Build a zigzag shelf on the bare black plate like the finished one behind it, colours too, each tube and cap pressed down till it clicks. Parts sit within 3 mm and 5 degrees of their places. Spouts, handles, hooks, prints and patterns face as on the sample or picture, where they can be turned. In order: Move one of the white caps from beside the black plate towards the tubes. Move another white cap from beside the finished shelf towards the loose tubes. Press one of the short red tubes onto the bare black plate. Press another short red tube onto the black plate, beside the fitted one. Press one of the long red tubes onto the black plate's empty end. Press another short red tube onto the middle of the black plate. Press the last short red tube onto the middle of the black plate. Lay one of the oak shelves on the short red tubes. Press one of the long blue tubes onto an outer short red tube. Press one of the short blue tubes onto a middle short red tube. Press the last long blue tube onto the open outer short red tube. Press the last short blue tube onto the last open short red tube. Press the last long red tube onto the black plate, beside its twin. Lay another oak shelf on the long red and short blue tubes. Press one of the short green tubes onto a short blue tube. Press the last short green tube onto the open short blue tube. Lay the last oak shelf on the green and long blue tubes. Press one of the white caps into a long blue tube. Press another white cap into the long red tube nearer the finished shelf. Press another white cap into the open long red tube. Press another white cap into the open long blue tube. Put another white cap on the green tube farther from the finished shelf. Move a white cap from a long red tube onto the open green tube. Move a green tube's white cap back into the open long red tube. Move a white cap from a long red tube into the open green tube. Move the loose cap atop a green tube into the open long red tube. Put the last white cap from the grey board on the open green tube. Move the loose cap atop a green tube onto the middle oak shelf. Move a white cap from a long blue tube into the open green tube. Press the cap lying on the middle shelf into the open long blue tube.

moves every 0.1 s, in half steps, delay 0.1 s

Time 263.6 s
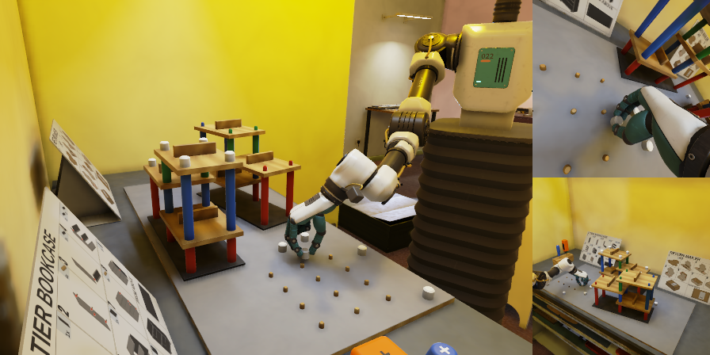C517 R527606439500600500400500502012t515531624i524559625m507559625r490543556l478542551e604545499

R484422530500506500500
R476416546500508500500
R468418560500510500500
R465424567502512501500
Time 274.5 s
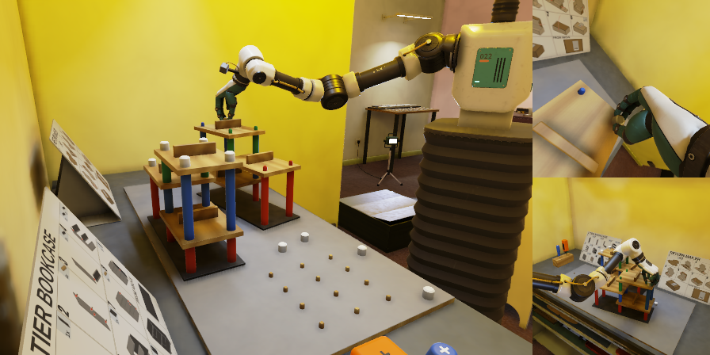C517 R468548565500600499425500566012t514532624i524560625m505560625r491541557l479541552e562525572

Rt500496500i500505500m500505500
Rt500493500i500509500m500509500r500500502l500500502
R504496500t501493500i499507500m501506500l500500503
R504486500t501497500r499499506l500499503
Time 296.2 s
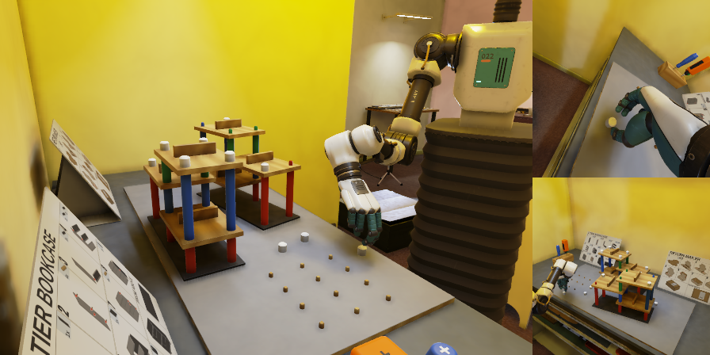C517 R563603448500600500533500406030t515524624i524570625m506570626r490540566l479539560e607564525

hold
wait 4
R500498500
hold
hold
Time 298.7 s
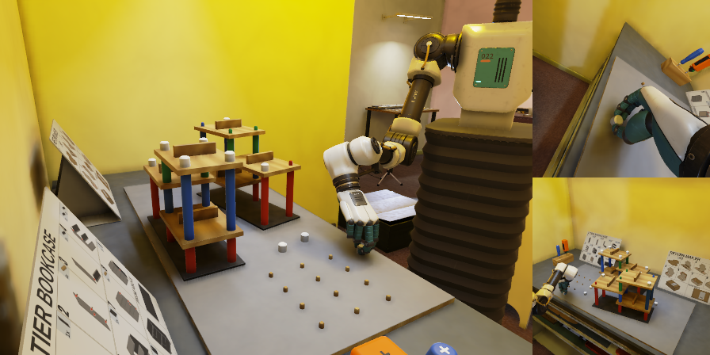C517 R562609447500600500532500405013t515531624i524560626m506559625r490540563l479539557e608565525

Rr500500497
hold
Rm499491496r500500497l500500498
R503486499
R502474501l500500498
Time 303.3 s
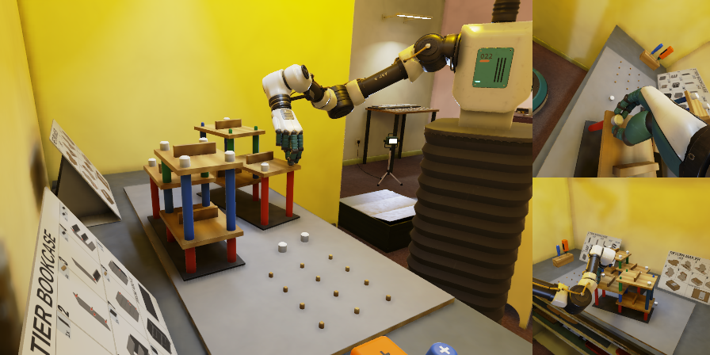C517 R521567502498600501532502405022t515527624i524565626m506564626r490542557l478541551e568533577

R502486501m500499500
Rt500504500i500495500m500501500
R502496501t500504500
Rt500504500i500495500m500501500
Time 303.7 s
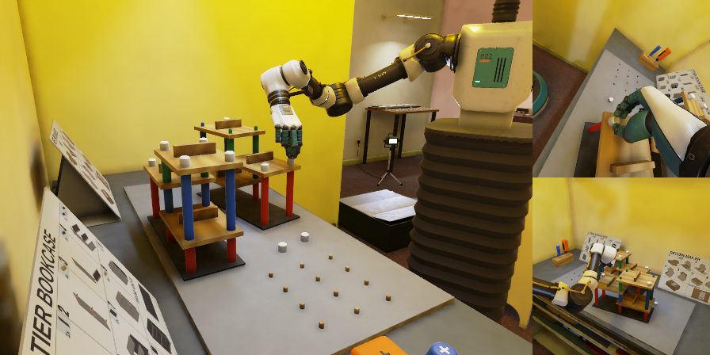C517 R521564502500600501532501405012t515534624i524558625m506564625r490541566l479539560e567532577

R503498499t500504500i500495500
R503502499t500504500i500499500
R503508499t500504500i500501499
R502518501t500504500
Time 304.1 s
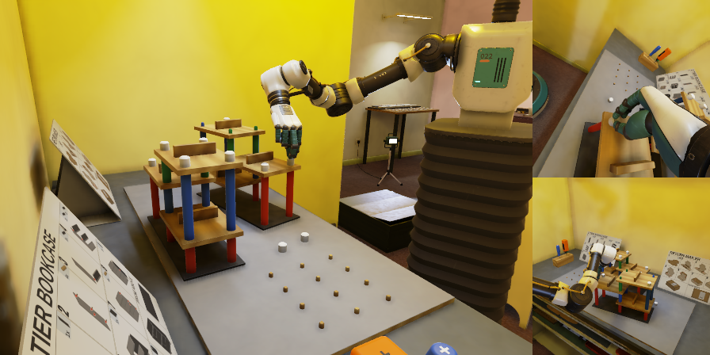C517 R521564502500600500532500405005t515538624i524553626m506565625r490541566l479539560e567532577

R502526501t501504499i499495499m500498500
R502530501t501507497i498493498m500496499r500500499l500500498
R501534498t501507497i498492498r500500497
R499534497t502505498i498494498m500497499l500500498
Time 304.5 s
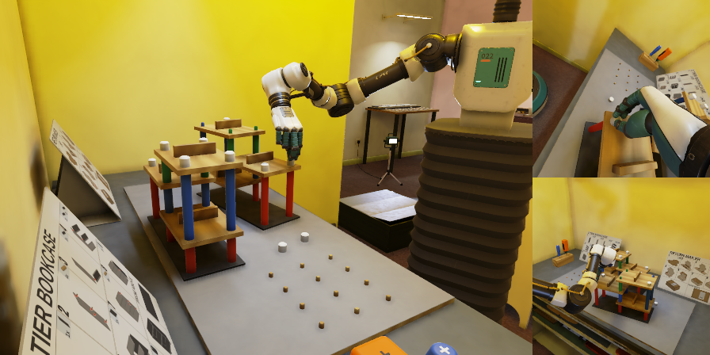C517 R521566503499600500532500405003t514541624i525555626m506564625r490541566l479539559e568533577

R496534498m500498499l500500498
hold
R498530499t502504500i499496499
R498518499t500501500i500499500m500499500l500500501
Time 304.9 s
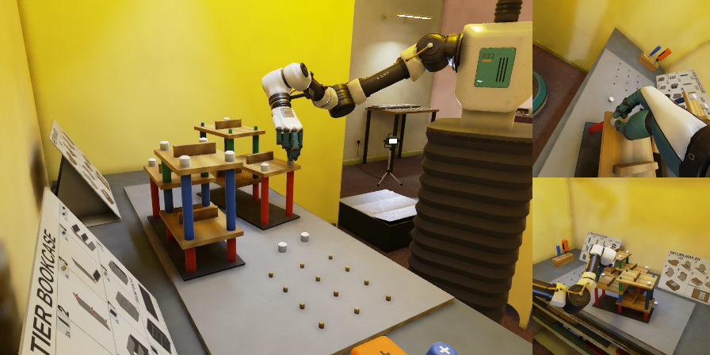C517 R521566502499600499532500405003t514541623i524555626m506564625r490540563l478539557e568533576

R497502496t500499500i500501500m500501500
R498494495t500496500i500503500m500503500
R501490494t499494500i500505499m500505500
R505490496t500488500i500513499m500505500r500500502l500500501
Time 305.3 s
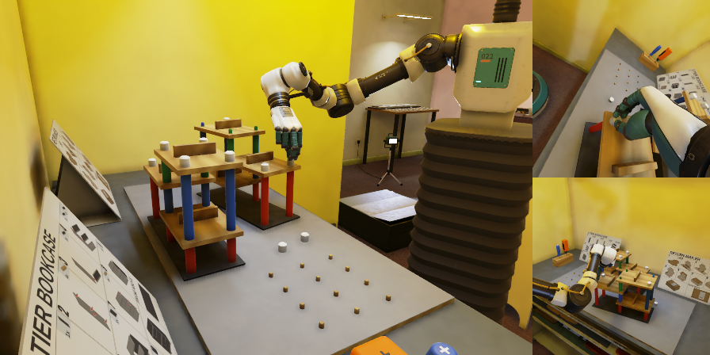C517 R521565502500600500532500405006t514539623i525556626m506565625r490540563l478539557e567533576

Rt501490501i499512499m500500501
Ri499506500m500498500r500500502l501500501
R503498499i499500500l501500501
R502504501r500500501
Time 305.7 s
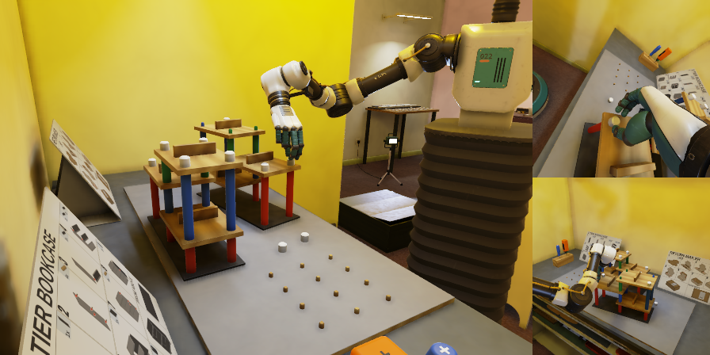C517 R521565502500600500532501405025t515528624i524569625m506568625r490540565l478539558e567533577

R503508499
R503506499i500499500
hold
hold
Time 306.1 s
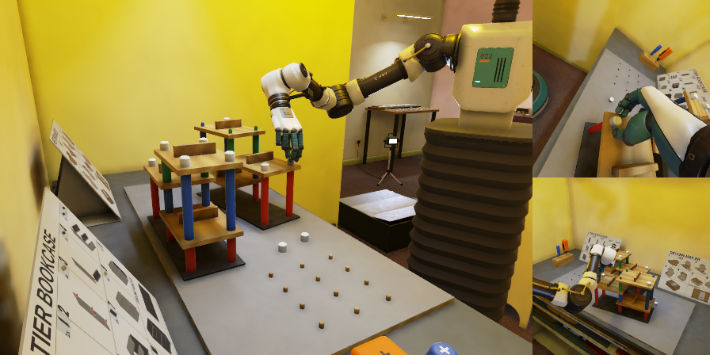C517 R521566502500600500532501405024t515527624i523567625m506567625r490540566l479539559e568533576

hold
R503504499
R503510499t500505500i500496500m500496500
R503508499
R503502499t500505500i500496500m500496500
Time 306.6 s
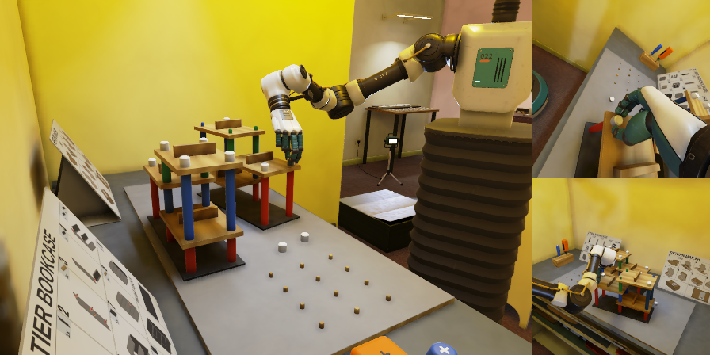C517 R521568502500600500532501405022t515528624i523565625m506566625r490540566l479539559e568534576

Rt500504500i500496500m500496500
Rt500499500i500501500m500496500
R502498501t501506498i500498499m500498499
Rt502519493i499492497m500493496r500500498l500500498
Rt503525490i498489496m499490495r500500497
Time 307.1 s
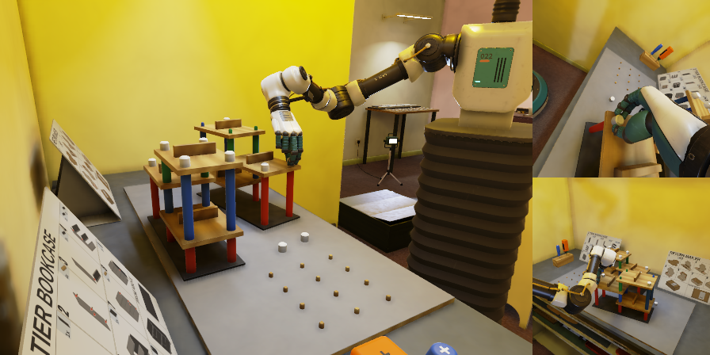C517 R521568502500600500532501405016t515531624i524563625m506561625r490540566l479539559e568534576

R503496499t502523492i498489497l501500497
R503492499r500500497
R504490497r500500497l501501498
Rt503523491i498488496m500489495l500500498
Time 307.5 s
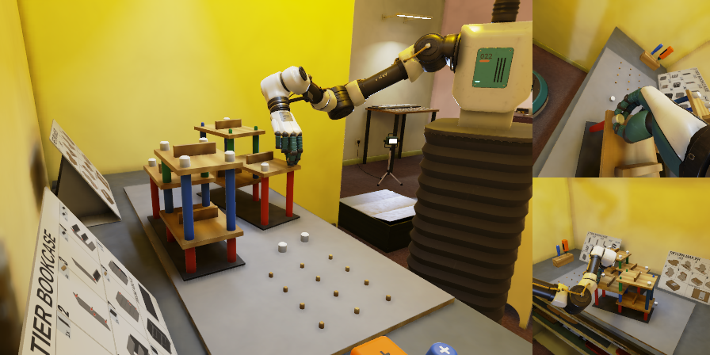C517 R521569502500600500532501405012t515534624i524562625m505561625r490540562l479539556e568534576

Rt503527489i498486495m500487494r500500497l500500498
Rt504530486i497485494m500486493l500500498
Ri497485494r500501497l500501498
Rt503523491i498489496m500489495l500500499
R503494499t501508498i500496499m500496499r500500501
R503496499t500499500i500501500m500501500l500499501
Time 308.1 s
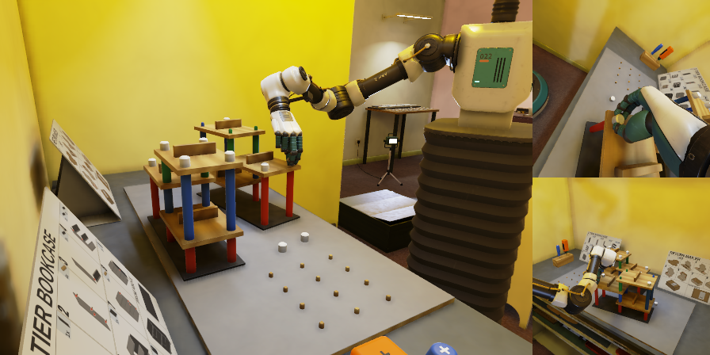C517 R521568502500600501532501405011t515534624i524561625m505561625r491541557l479540552e568534576

R503498499t500497500i500504500m500503500
Rt500496500i500505500m500505500
Rt500492500i500508500m500508500r500500502l500500503
R502494501i500505500m501505500r500500504
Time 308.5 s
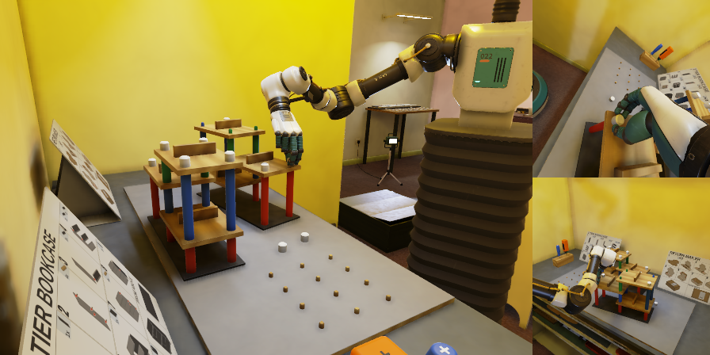C517 R521568502499600500532500405020t515529624i524565625m505565625r491540559l478539554e568535576

R502488501t500496500r500500504l501499503
R503480499i499500500r499500504l501499502
R503468499l500500502
R503456499r500500502
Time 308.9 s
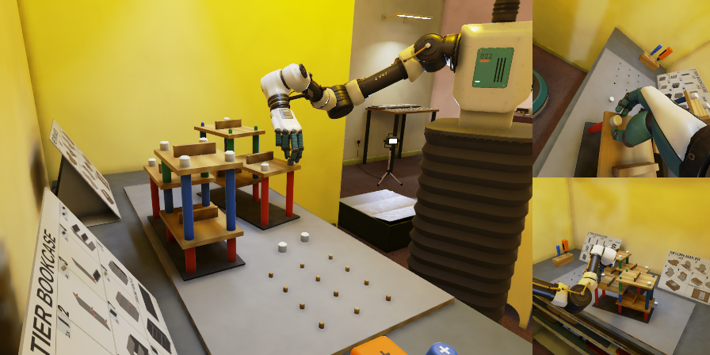C517 R521566502499600500532501405030t515524624i524569625m506569625r490540564l479538557e568534576

R498440499l500500501
R492426498r500500501l500500501
R488416498
R486412497500498500500
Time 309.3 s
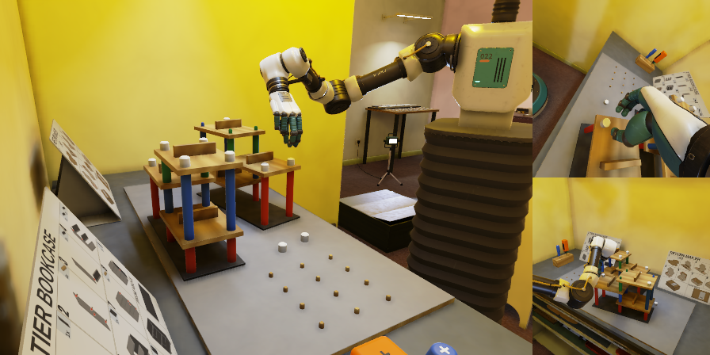C517 R519553501499600500532501405030t515524624i523569625m506569625r490540566l478539559e565529575

R488420498501498503500
R492434498
R496454498
R498472499499500502500
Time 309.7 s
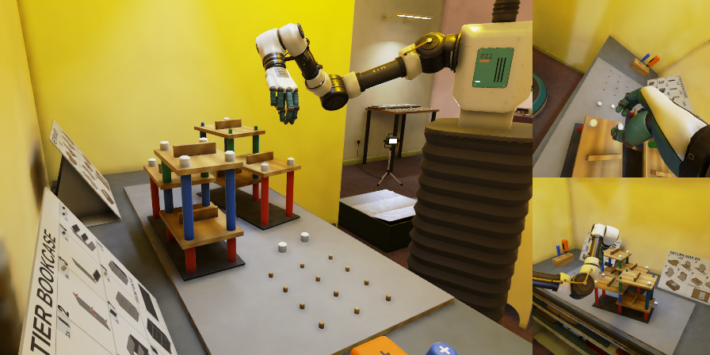C517 R517538501498600500533501406030t515524624i523569625m506569625r490540566l478539559e561525568

R500486500
hold
hold
R504496500
hold
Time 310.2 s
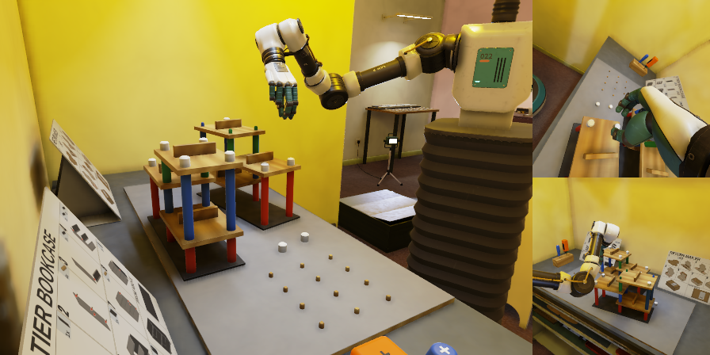C517 R516536501498600500533501406030t515524624i523569625m506569625r490540566l478539559e561524567

B500498501
B499494501
B499489502
B499485503
B498481504
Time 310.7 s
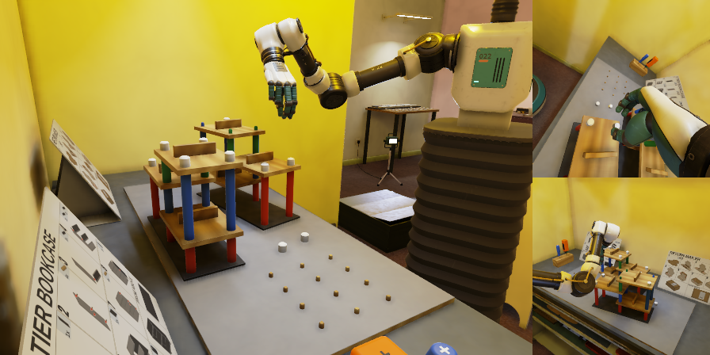C517 R515535502497600500534501406030t515524624i523569625m506569625r490540566l478539559e559524568

B497477505
B497473506
B497469507
B496466507
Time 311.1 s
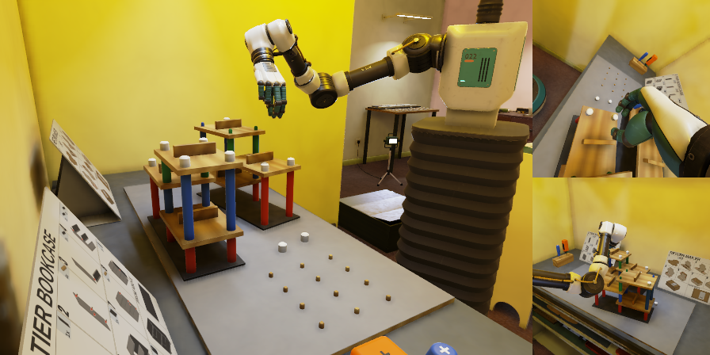C517 R507536506498600500535501406030t515524624i523569625m506569625r490540566l478539559e551524573

B496464508
B496462508
B496459509
B496457509
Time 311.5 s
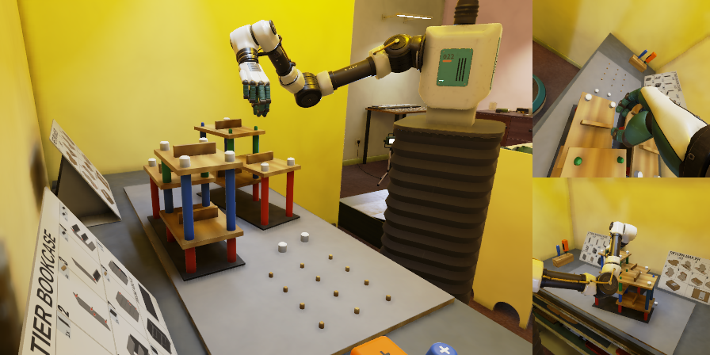C517 R496536513498600500537501407030t515524624i523569625m506569625r490540566l478539559e538524580

B496456510
B495455510
B495454510
B495454510
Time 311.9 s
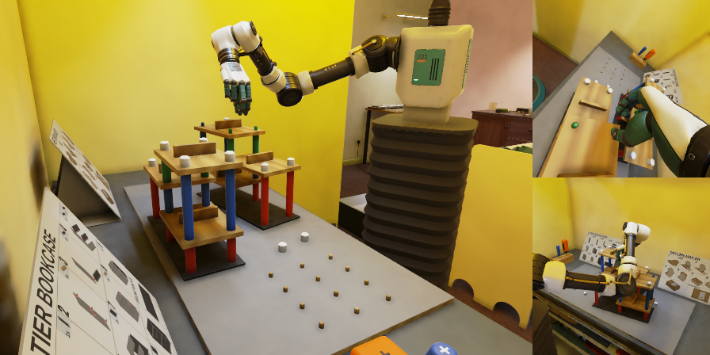C517 R482536520498600500540501408030t515524624i523569625m506569625r490540566l478539559e522524589

B495453510
B495455510
B496456509
B496457509
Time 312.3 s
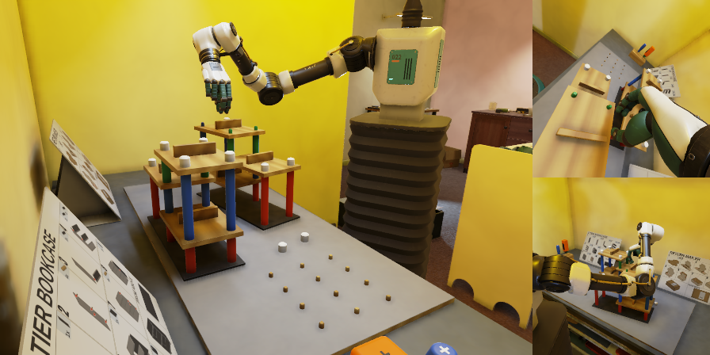C517 R467536528498600500543501410030t515524624i523569625m506569625r490540566l478539559e504524598

B496458509
B496461509
B496463508
B496466507
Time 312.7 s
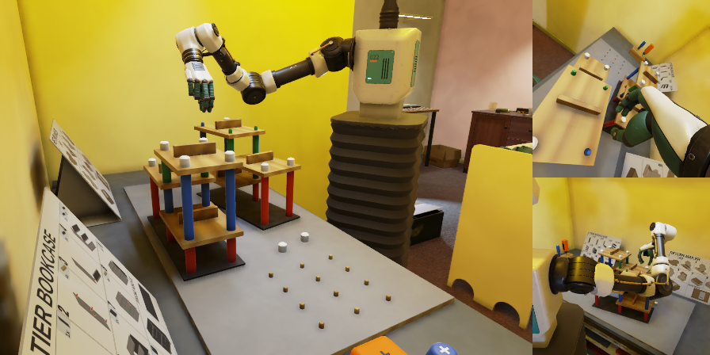C517 R453536534498600500545501411030t515524624i523569625m506569625r490540566l478539559e489524605

B497469506
B497473506
B498477505
B498481504
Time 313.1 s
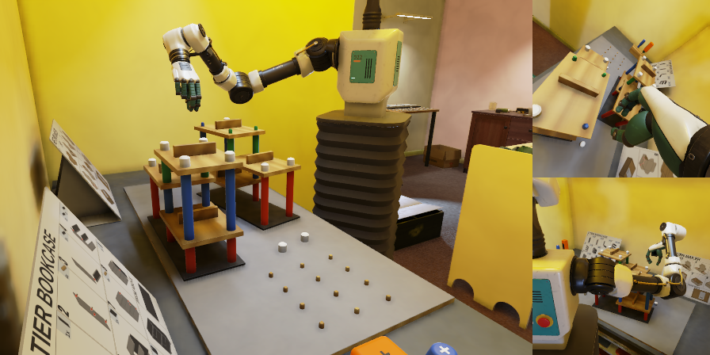C517 R442536539498600500547501412030t515524624i523569625m506569625r490540566l478539559e477524610

B498485503
B499490503
B500494502
hold
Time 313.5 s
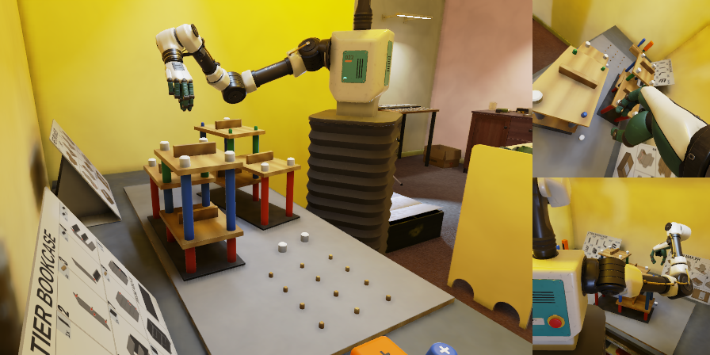C517 R437536541498600500548501412030t515524624i523569625m506569625r490540566l478539559e471524613

hold
hold
hold
hold
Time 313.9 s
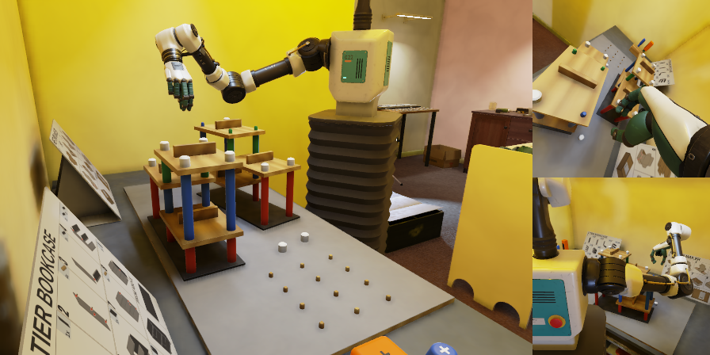C517 R437535541498600500548501412030t515524624i523569625m506569625r490540566l478539559e470524613

R499508502
R500522500501500498500
R500544500
R496564500501498498500
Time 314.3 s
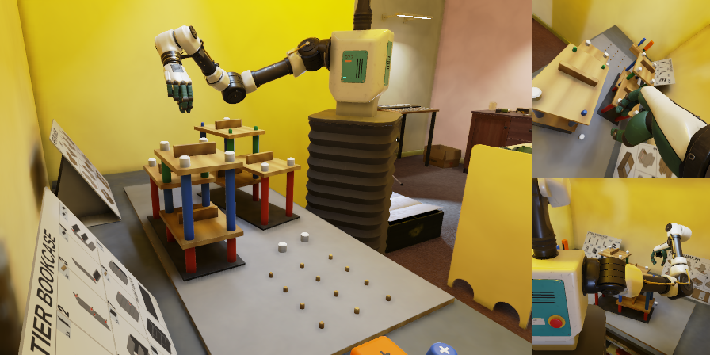C517 R437538541498600500548501412030t515524624i523569625m506569625r490540566l478539559e471525613

R493584501499498497500
R493596501
R494604503
R495604504500500500500
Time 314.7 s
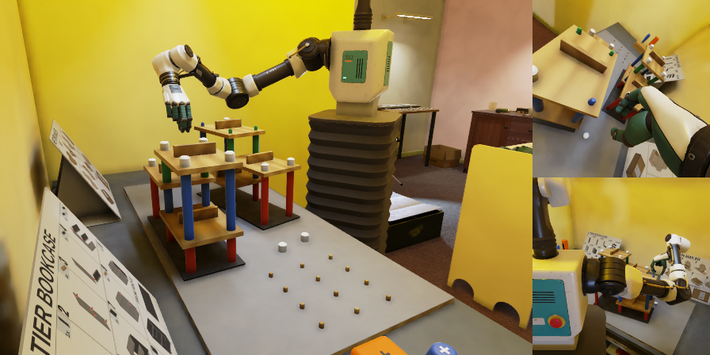C517 R435556541500600500549500413030t515524624i523569625m506569625r490540566l478539559e473531615

R495602506
R497602505
R497602505
R498600508
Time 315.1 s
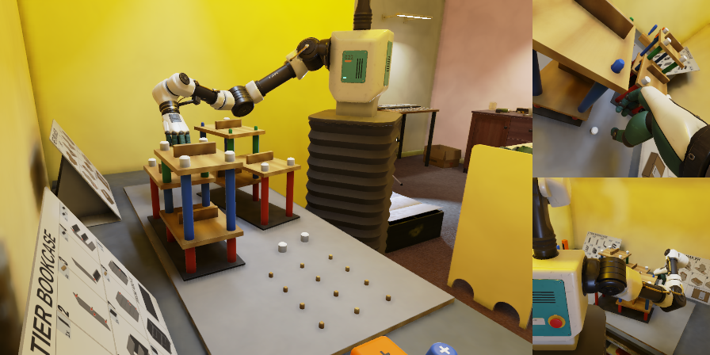C517 R433579542501600500549500413030t515524624i523569625m506569625r490540566l478539559e478539613

R501590507
R501574507
R502550505
R504528502
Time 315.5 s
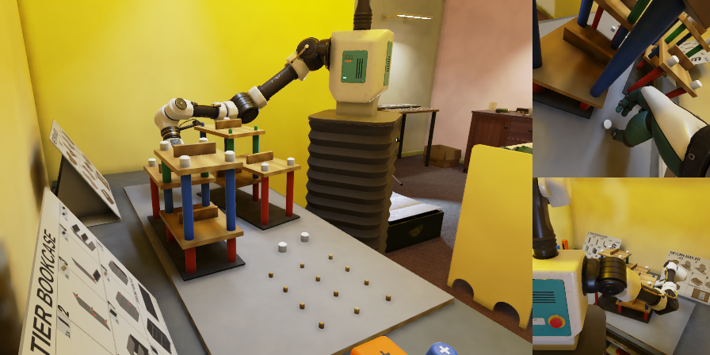C517 R432599543501600500549500413030t515524624i523569625m506569625r490540566l478539559e482544609

R504510502
hold
hold
hold
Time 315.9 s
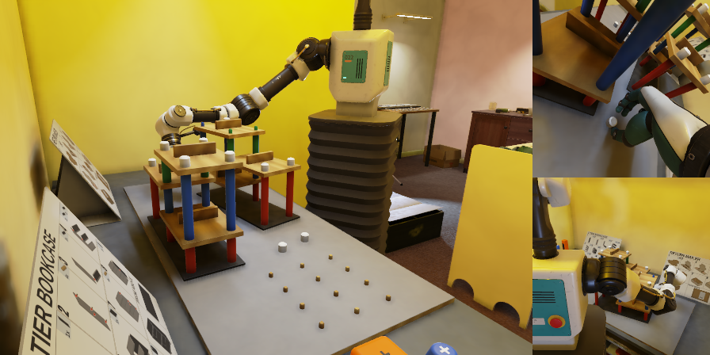C517 R432603544500600500549500413030t515524624i523569625m506569625r490540566l478539559e483545608

R503504499500502500500
R503512499
R504518500
R504518500t500505500i500496500m500496500
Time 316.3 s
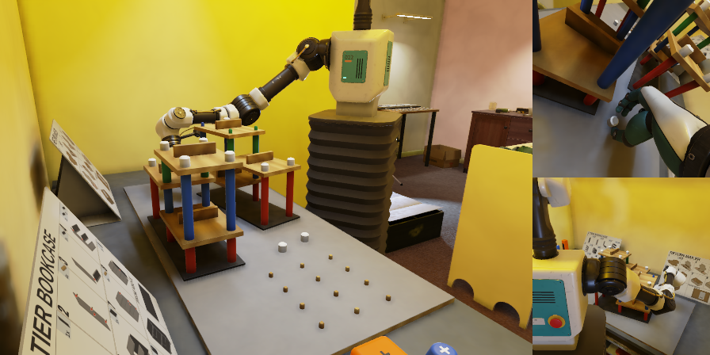C517 R432605543500600500548500412030t515524624i523569625m506569625r490540566l478539559e483545607

R504516500
R504512500t500505500i500496500m500496500
Rt500505500i500496500m500496500
R502498501t500504500i500496500m500496500
